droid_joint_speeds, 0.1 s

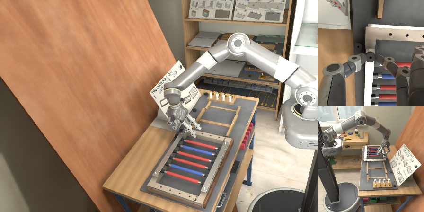R joints 26 60 39 80 -65 71 -162, 688 -51 956, -7 -9 -99, -97 23 5, 18, tips 0 -23 175, 30 105 172, 0 19 177, -30 95 176. Torso joints 878. Base. Camera 372 1226 2060, 26 -78 -58, -97 -23 -12

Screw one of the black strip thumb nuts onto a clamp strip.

[-0.03, 0.06, -0.04, -0.03, 0.01, -0.04, 0.14, 0.98, 0.000, 0.000, 0.000, 0.000, 0.000, 0.000, 0.000, 0.000, 0.000, 0.000, 0.000, 0.000, 0.001, 0.000, 0.000, 0.00]
